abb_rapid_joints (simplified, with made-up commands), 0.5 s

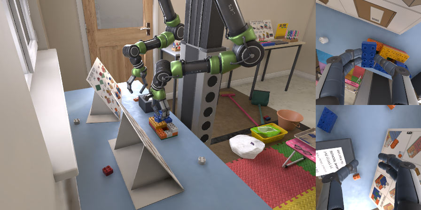R joints -15 -37 121 10 -108 14, 198 -168 137, 25 7 -97, 97 -1 25, 46, tips 0 -32 145, 12 31 147, -12 31 146. L joints -29 -40 121 24 -65 126, 179 138 129, -9 19 -98, 22 -95 -21, 25, tips 0 21 145, 12 -22 147, -12 -21 147. Torso joints 764. Base. Camera 572 933 660, -38 -80 -47, -91 42 1
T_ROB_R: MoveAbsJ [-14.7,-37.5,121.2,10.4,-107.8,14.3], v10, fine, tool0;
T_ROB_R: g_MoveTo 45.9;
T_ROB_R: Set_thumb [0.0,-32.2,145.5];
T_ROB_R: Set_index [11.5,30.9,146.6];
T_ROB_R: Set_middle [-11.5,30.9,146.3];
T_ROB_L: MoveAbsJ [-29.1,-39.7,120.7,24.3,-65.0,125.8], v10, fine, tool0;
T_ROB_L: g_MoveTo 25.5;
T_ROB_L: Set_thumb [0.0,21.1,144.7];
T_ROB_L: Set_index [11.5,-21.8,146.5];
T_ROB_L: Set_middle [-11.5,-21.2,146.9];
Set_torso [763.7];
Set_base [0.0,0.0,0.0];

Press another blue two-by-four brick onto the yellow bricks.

T_ROB_R: MoveAbsJ [-14.8,-37.5,121.1,10.0,-107.4,14.6], v10, fine, tool0;
T_ROB_R: Set_thumb [0.0,-31.7,145.8];
T_ROB_R: Set_index [11.5,31.0,146.3];
T_ROB_R: Set_middle [-11.5,31.0,146.0];
T_ROB_L: MoveAbsJ [-38.8,-39.4,111.4,37.8,-52.7,109.3], v150, fine, tool0;
T_ROB_L: g_MoveTo 10.5;
T_ROB_L: Set_thumb [0.0,-0.2,135.8];
T_ROB_L: Set_index [11.5,-3.8,140.5];
T_ROB_L: Set_middle [-11.5,-1.2,139.9];
Set_base [0.1,0.0,0.0];
